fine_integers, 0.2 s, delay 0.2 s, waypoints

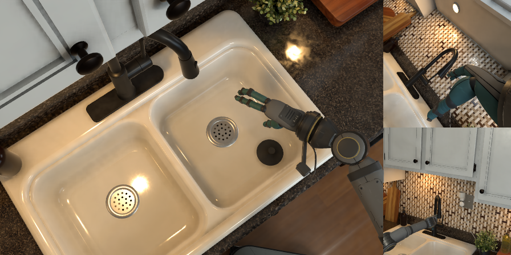R 335 -499 1206, 53 -25 -81, 73 -35 59, 81, tips 13 -10 103, 18 89 104, 3 90 105. Camera 426 -213 2038, 4 -26 -96, -99 -17 0
33521,-49930,120604,21777,13752,4459,8060,1268,-1043,10328,1780,8903,10426,343,8965,10527

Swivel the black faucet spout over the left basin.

37672,-54394,119207,21131,11892,4688,8060,1258,-1031,10331,1785,8896,10429,337,8961,10529
